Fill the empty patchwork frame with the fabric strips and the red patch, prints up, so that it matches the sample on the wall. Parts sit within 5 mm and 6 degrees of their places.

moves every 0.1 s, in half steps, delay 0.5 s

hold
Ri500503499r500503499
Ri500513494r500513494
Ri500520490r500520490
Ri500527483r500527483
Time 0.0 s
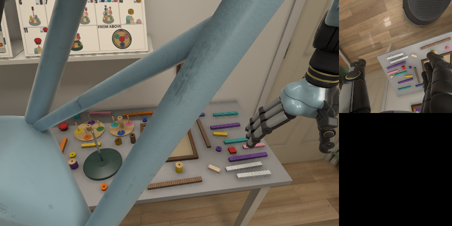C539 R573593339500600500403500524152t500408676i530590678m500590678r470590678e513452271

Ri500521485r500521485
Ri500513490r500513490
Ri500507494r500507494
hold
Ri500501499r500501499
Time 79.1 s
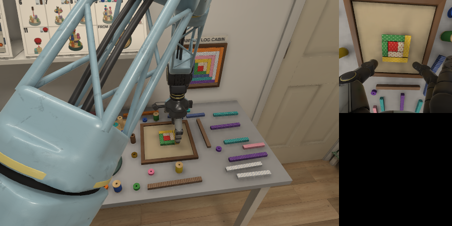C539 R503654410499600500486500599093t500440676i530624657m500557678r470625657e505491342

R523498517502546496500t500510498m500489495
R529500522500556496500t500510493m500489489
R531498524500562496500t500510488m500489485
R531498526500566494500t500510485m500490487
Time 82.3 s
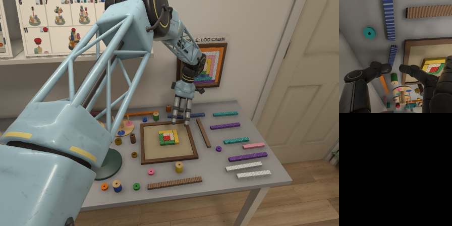C539 R504658448473596491497490401016t500479658i530624657m500519660r470623658e479525369

R500514500500502500500
R502526500
R502532498
R500526500
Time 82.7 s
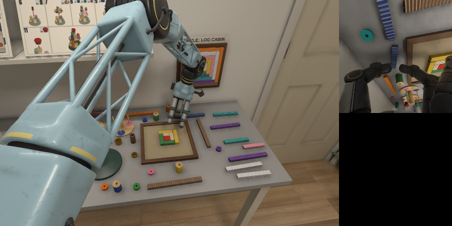C539 R504659448473596492493490401016t500479658i530624657m500519660r470623658e479526369

R500518500
R500512500
hold
hold
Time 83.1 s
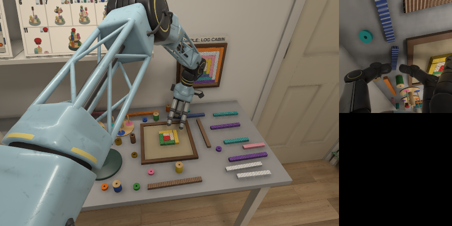C539 R504664448473596492492490401016t500479658i530624657m500519660r470623658e480529370

hold
hold
Rt500503500m500496500
Rt500505500m500495500
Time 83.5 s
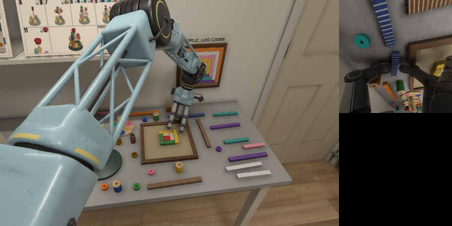C539 R504667448473596493493490401016t500479658i530624657m500519660r470623658e480531371

Rm500495500
Rt500499500m500499500
Rt500501498i500499501m500496497r500500499
Rt500502498i500495505m500495497r500498502
Ri500493506r500497503
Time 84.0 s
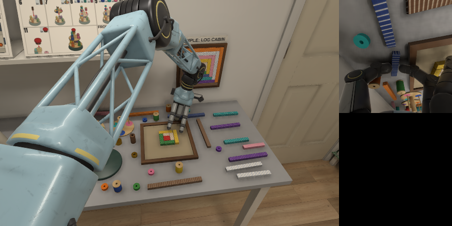C539 R504666448473596493492490401012t500481658i530624657m500516660r470623658e480531371

Rt500503499m500495498r500497502
Rt500504498i500496503m500494497r500496503
Rt500503499i500497502m500495498r500493505
Ri500498501m500496498r500492506
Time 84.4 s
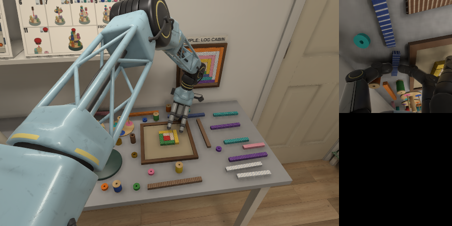C539 R504666448473596493492490401010t500481658i530622659m500515660r470620661e480531371

R500492496502498500500t500502499i500501499m500497499r500493505
R499476486502492498500i500503498
R499464474502476494500i500505496r500500499
R500464464502458492500r500501499
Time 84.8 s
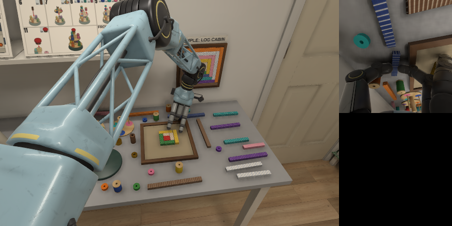C539 R504666448473596493492490401010t500482658i530612667m500515660r470616665e480531371

R502472460504446494500i500505496r500500499
R504480456504438496500
R504484456504434496500t500501499r500501500
R504490456502432496500i500506496m500498499r500502499e499462484
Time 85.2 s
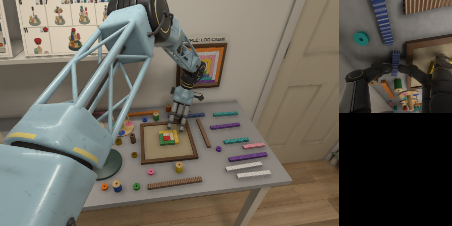C539 R504662445475597492501492400010t500482658i530611668m500515660r470609669e478525369

R506492458502432498500r500502499
R506492460502432500500i500505496r500502499
R504494460502432500500r500503498
R504494460502434500500i500501499
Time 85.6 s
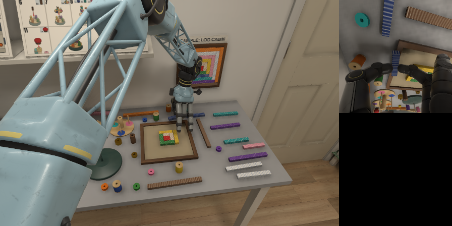C539 R505657435485598486550495413010t500481658i530612667m500515660r470610668e476515366

R504496460502434502500
R506496460502434502500i500499500r500501499
R504498460500434502500i500498501r500501499
R504498462500434502500i500498501
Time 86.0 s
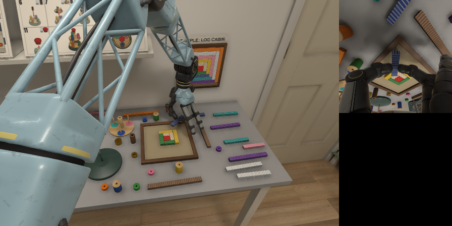C539 R506656426494598483586497449010t500481658i530617663m500515660r470613666e477507362

R502498462498432502500
R502498462498434500500
R500500464498434500500e509474480
R498500464498434500500
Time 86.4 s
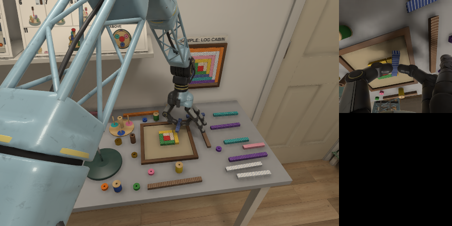C539 R508655417501598483600499497010t500481658i530616664m500515660r470614665e479500358

R496500466498434500500
R492498468498434498500
R490500467498434496500
R490500467500436496500
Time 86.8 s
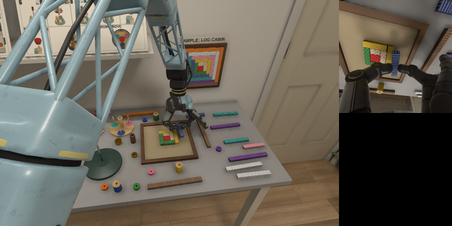C539 R508655410508598484591500541010t500481658i530615665m500515660r470614665e481495355

R486500469500436496500
R482502469502434494500
R477506473504436494500
R471508476506438494500
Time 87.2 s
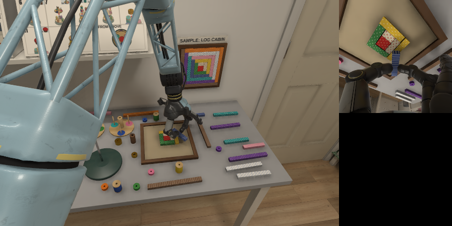C539 R507655403516598489559499580010t500481658i530615665m500515660r470614665e480489351

R469512484506450492500
R466516492508466492500
R474514499506480494500
R488506499
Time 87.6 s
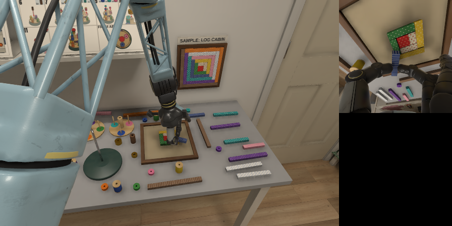C539 R502656397522597503508496600010t500481658i530615665m500515660r470614665e474484348

hold
hold
hold
R498506502500500502500
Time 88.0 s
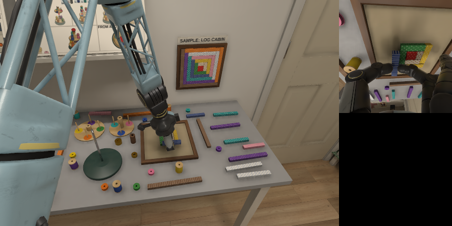C539 R496659395525596513484491598010t500481658i530615665m500515660r470614665e458484350

R500514502498500504500
R500518502498500504500
R502518502
R498514504
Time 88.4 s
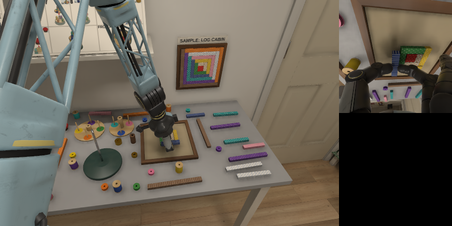C539 R496659395525596513484491598010t500481658i530615665m500515660r470614665e457484350

R500508506
R500504504
R500502502
hold
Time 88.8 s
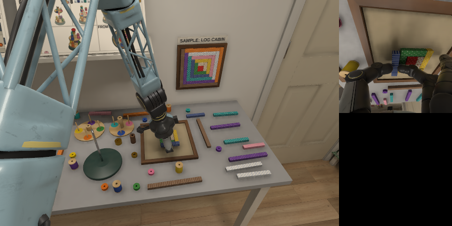C539 R496663396523597512484492598010t500481658i530615665m500515660r470614665e460487352

hold
hold
Rt500501500m500499500
R500502500t500499500m500499500
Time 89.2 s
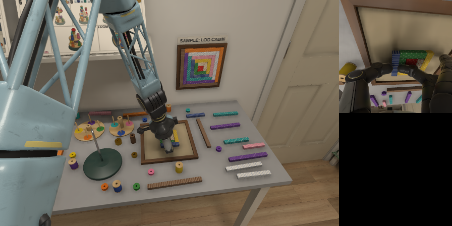C539 R496664397523597512485492598010t500481658i530615665m500515660r470614665e460488353

R500500500m500501500
R502496500t500499500
R506480500500506500500t500498500i500501499m500503500r500501499
R512462503500514500500i500505496m500503500r500506496
R528456509500530502500t500499500i500507494m500503500r500508494
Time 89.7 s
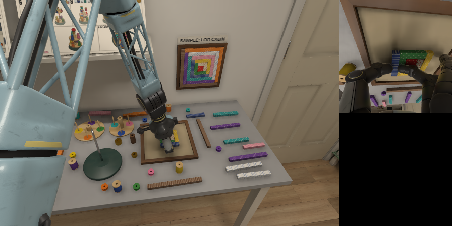C539 R496664397523597512485492598010t500481658i530615665m500515660r470614665e460488353

R541462516500548506500i500507495r500507495e575482478
R553472523500560506500r500503497e577496486
R557478525500566506500i500503498r500503497e564508493
R555484527500568506500e550516501
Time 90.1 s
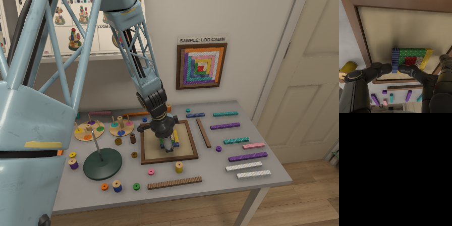C539 R498658397524597510492491599015t500479658i530617662m500517660r470619662e462485351

R553488527502568506500i500501499
R549492529504566506500r500501499
R546494531504566504500
R542494534504566502500
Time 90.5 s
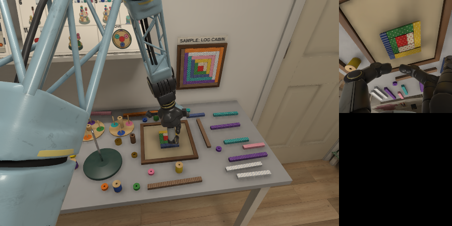C539 R507653401522597501531492595016t500479658i530624658m500519660r470623658e476483347

R538496534504566502500
R534498538506566502500
R532500540506566502500
R528500542506566502500
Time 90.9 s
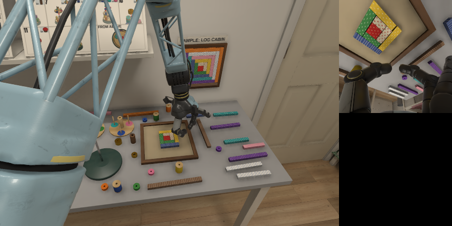C539 R518651407516598493574493567016t500479658i530625657m500519660r470624657e484488349

R526500541506566502500
R522500545506566500500e507534518
R517502547506566498500e501536520
R511502551506566498500
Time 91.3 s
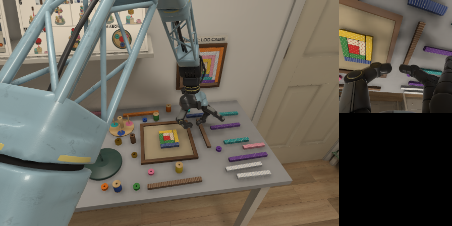C539 R526650415510599489597493522016t500479658i530625657m500519660r470625657e486495353

R507504550506566498500
R505504552506566496500
R505508554504566496500
R499510558504566496500
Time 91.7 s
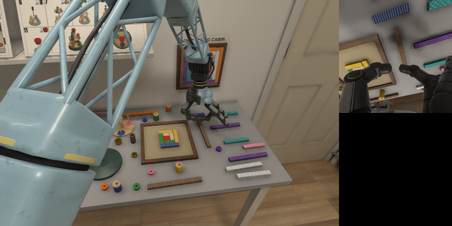C539 R530650425504599489596493471016t500479658i530625657m500519660r470625657e487503357

R497512560504566496500
R497516556504562494500
R495522550504556494500
R498528536502540496500
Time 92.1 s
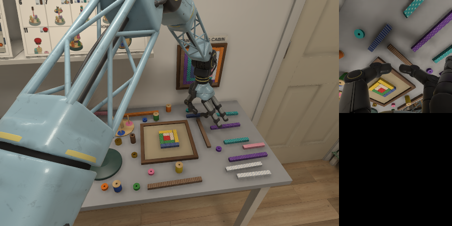C539 R532651436501600491569493428016t500479658i530625657m500519660r470625657e484512363

R501530522502524498500
R501520510502512500500
hold
hold
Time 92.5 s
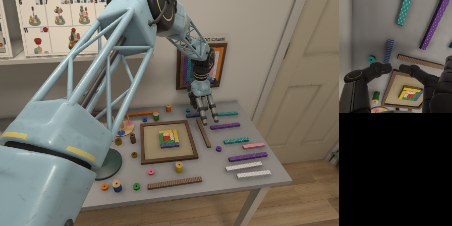C539 R531655448500600493528493404016t500479658i530625657m500519660r470625657e480524369

hold
R500514500
R500526502500500498500
R500532502
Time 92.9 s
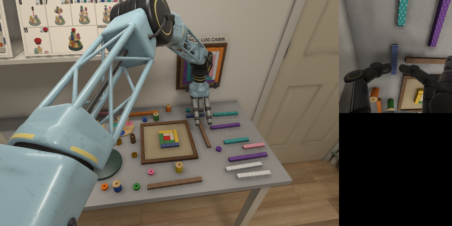C539 R531659452500600494517494402016t500479658i530625657m500519660r470625657e480530370

R498526500
R500518498
R500512500
hold
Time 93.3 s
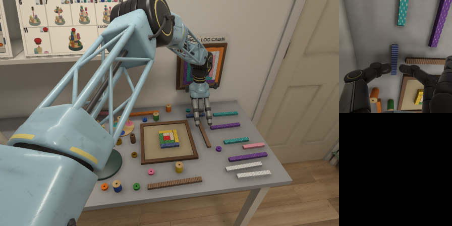C539 R531662452501600494517494402016t500479658i530625657m500519660r470625657e480532371

R500500500
hold
hold
Rt500502500m500498500
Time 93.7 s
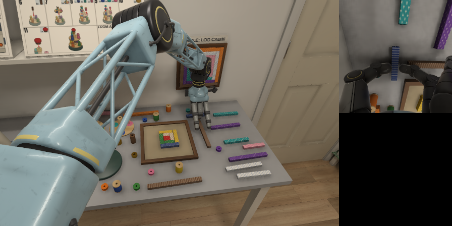C539 R531667452501600494517494402016t500479658i530625657m500519660r470625657e481535371

Rt500505500m500495500
hold
Rt500504500m500495500
Rt500500499i500499501m500498498r500499501
Rt500501498i500495504m500495497r500495504
Ri500493506r500493506
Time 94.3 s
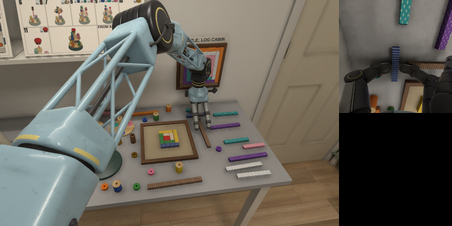C539 R531667452501600494517494402015t500480658i530625657m500518660r470625657e481535371

Rt500503499i500492506m500494498r500492506
Rt500504498i500492506r500492506
Rt500505498i500492506m500493497r500492506
Ri500492505m500492496r500492505
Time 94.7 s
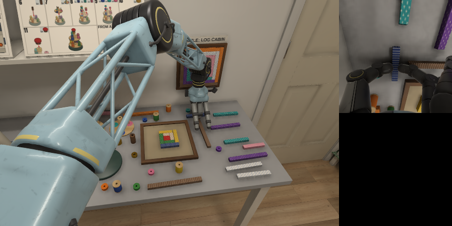C539 R531666452501600494517494402010t500482658i530623658m500515660r470623658e480535371

R500498500500498500500i500492505r500492505
R498478496500496500500t500504498i500492505m500493497r500492505
R497458486498492502500i500492505m500495498r500492505
R492444456498478502500t500503498i500493504m500496498r500493504e477428485
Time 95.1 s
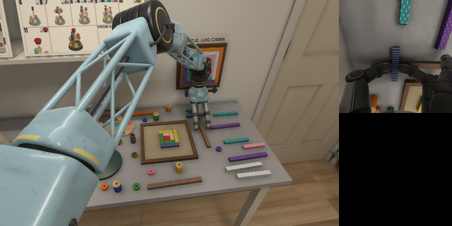C539 R531666452501600494517494402010t500482658i530613666m500515660r470613666e481535371

R488444427500462500500t500502499i500498501r500498501e467396474
R477452407500450500500i500503498m500497499r500503498
R469466398500442500500i500507496r500507496
R457482400500436500500i500508495m500498499r500508496
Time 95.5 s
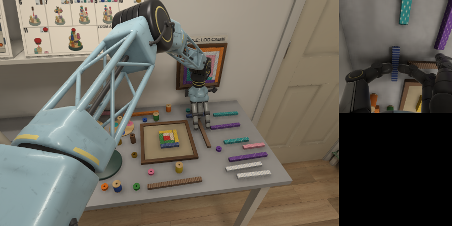C539 R531662450501600494520494402010t500482658i530603672m500515660r470603672e480531370

R443486405500432500500i500507496r500507496
R430490416498432500500i500506496r500505497
R420496428498432500500i500504497r500504497
R405504443498432500500i500503498
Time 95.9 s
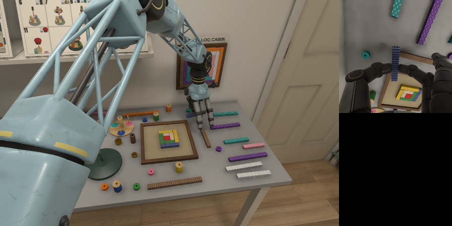C539 R526652432503600495553495415010t500482658i530604672m500515660r470604672e475507363

R396506454500432500500i500503498r500503498
R390514468500434500500
R389522478498438500500
R413532485498454500500
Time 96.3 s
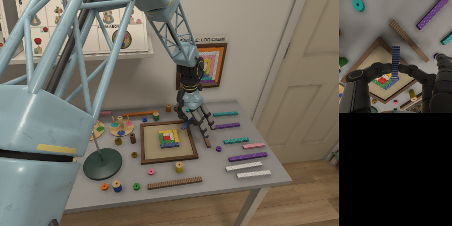C539 R514650416505600498585495447010t500482658i530611667m500515660r470611668e472490353

R448536491500474500500
R478528493500488502500i500501499r500501499
hold
R500500500
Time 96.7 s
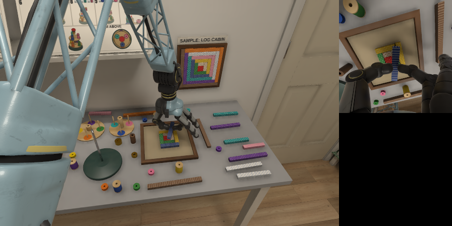C539 R491653407506600501600494495010t500482658i530614665m500515660r470614665e465484350

hold
hold
hold
R502506500500500498500
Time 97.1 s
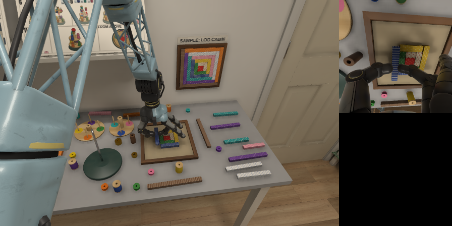C539 R481659405506600502599494514010t500482658i530614665m500515660r470615665e463487352

R502512500498500498500
R502518500
R502520500
R504516500
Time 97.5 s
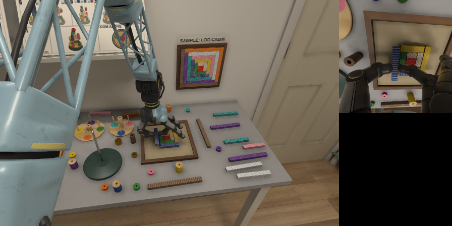C539 R481659405505600502599495514010t500482658i530615664m500515660r470615664e463487352

R506508502
R506502500
hold
hold
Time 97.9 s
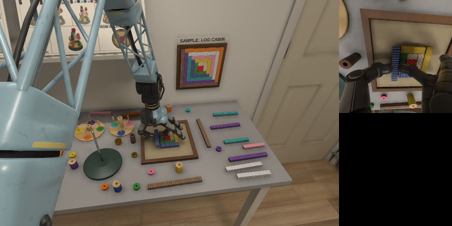C539 R482663405506600501599494514010t500482658i530615664m500515660r470615664e462490354

R500500500
hold
hold
Rt500501500m500499500
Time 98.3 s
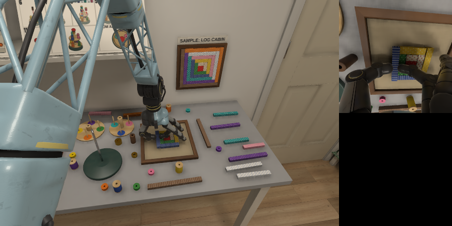C539 R483663405506600501599494514010t500482658i530615664m500515660r470615664e463490355

R500502500t500501500m500499500
Rt500499500m500501500
R502496500
R508478498500502500500t500498500m500502500
R520462497498508500500t500497500i500504497m500503500r500504497e513474481
R552454495496520500500t500498500i500507495r500507495
R586456495494534500500i500507494r500507494
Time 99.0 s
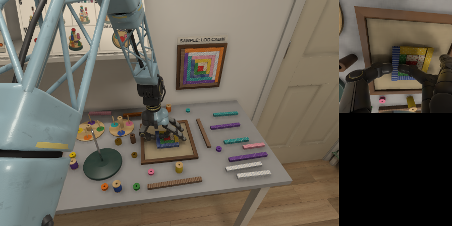C539 R483664405506600501599494514010t500482658i530615664m500515660r470615664e463491355

R610466496492544502500i500505496r500505496
R620476494490548503500i500503497
R625486493490550503500i500502498
R626490495492550502500
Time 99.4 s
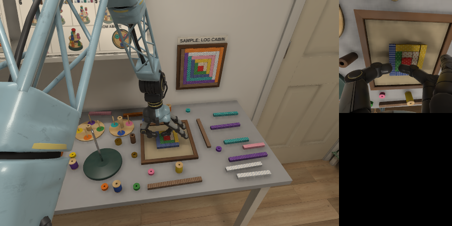C539 R491656404507600499600494503016t500479658i530620661m500518660r470621660e466486352

R624494495492550504500i500501499
R627498493492550504500
R629500491492550506500r500500499
R625500493494550506500e582550500
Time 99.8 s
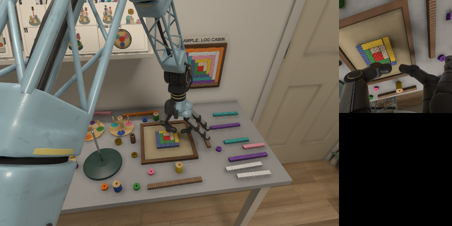C539 R516651403502599490594495467016t500479658i530624657m500518661r470624657e477488351

R627502493494550506500r500502498e586556497
R627504493496550506500
R627508493496548508500
R625512491496548508500
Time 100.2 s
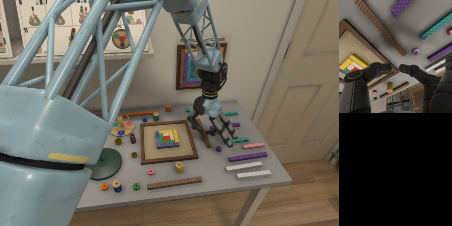C539 R540650401495599485579495438016t500479658i530624657m500518661r470624658e491497353

R619520490498548508500
R607524492500542506500
R576532494500530504500
R544534498500518502500
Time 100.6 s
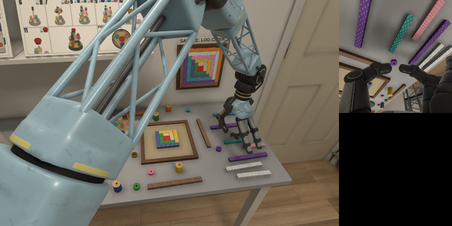C539 R571651400483597484547494412016t500479658i530624657m500518661r470623659e510511352

R518522501
hold
hold
R498500500502500500500
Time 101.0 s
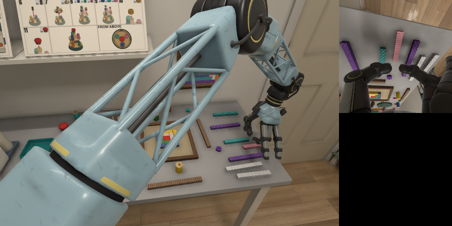C539 R590657398474596488521494402016t500479658i530624657m500518661r470623658e527528348

hold
R500502500
R500512500
R502526500
